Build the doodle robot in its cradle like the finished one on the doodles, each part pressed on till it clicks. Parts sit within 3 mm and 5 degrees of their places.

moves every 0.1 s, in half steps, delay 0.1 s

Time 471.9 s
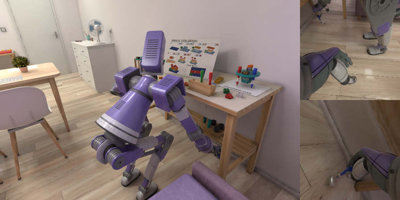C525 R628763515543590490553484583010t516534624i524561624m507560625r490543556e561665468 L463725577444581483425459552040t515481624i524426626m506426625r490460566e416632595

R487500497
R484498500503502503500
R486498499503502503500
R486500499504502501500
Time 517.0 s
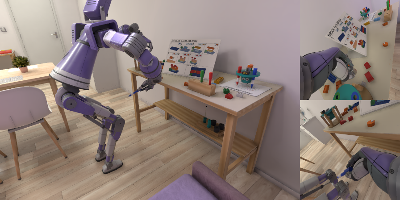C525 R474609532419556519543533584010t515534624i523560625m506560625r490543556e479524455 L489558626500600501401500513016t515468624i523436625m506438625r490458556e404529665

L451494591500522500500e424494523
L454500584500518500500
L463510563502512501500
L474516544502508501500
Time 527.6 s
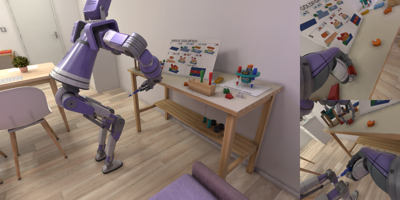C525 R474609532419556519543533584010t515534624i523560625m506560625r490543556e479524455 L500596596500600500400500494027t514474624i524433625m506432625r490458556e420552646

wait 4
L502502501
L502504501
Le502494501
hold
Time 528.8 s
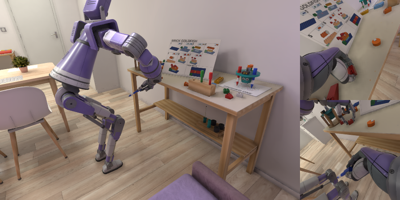C525 R474609532419556519543533584010t515534624i523560625m506560625r490543556e479524455 L501597596500600500400500494027t514475624i524433625m507432625r490457556e420552646

Lt500501500i500499500
Rt502515496i499491497m500494498 Lt500502500i500498500m500498500
L500500500t500502500i500497500m500497500
Lt500504500i500496500m500496500
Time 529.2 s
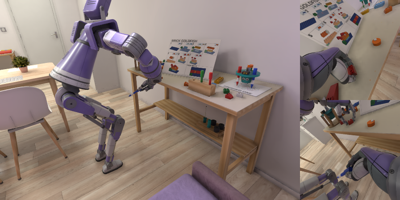C525 R474609532419556519543533584010t515534624i523560625m506560625r490543556e479524455 L500597596500600500400500494032t514477624i524431626m507430625r490458556e420552646

Lt500503500i500496500r500501503
Lm500498500r500501505
Lt501501500r500501505
Lr500501506
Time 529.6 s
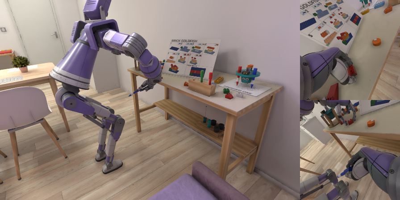C525 R474609532419556519543533584010t515534625i523560625m506560626r490543556e479524455 L501597596500600500400500494039t514480624i524426626m507427625r490459560e420552646

Lr500501505
L500498500
L500492500r500500502
L500484500
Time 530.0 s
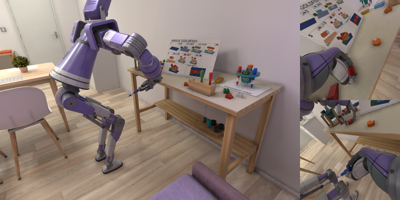C525 R474609532419556519543533584010t515534625i523560625m506560626r490543556e479524455 L501597596500600500400500494039t515480624i524426626m507426625r490460565e420552646

L500476500500504500500
L499470502502508501500
L497466503502520501500
L496468507502530501500
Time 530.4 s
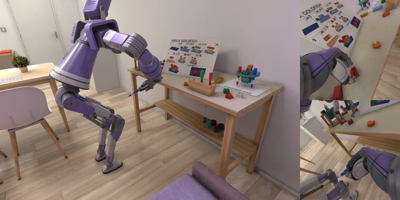C525 R474609532419556519543533584010t515534625i523560625m506560626r490543556e479524455 L500591596500600501400500499039t515480624i524426626m507426625r490460566e421549647

L494472513502540501500
L492480516500548503500
L488486524500552503500
L486488530502554501500
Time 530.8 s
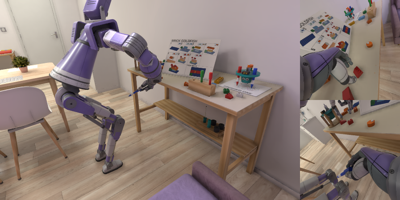C525 R474609532419556519543533584010t515534625i523560625m506560626r490543556e479524455 L499586599499600502405498530039t515480624i524426626m507426625r490460566e418544652

L485494534502556501500e484474523
L485496534502556501500e489480517
L485500531503556503500
L484504529502558504500
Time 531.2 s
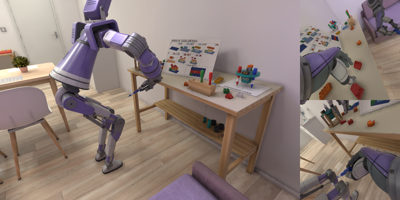C525 R474609532419556519543533584010t515534625i523560625m506560626r490543556e479524455 L495585606499600504425497566039t515480624i524426626m507426625r490460566e414539657

L486504530500556503500
L486504530502556501500
L486504527503556503500
L487506523503556503500
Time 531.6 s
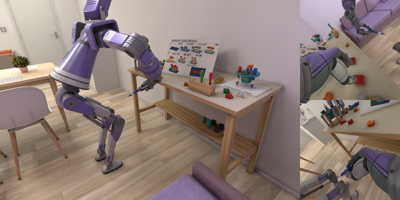C525 R474609532419556519543533584010t515534625i523560625m506560626r490543556e479524455 L492585613499600505458495590039t515480624i524426626m507426625r490460566e415539656

L492504519503554503500
L493504515503550503500
L494502511502540501500e523486485
L498502506502528501500
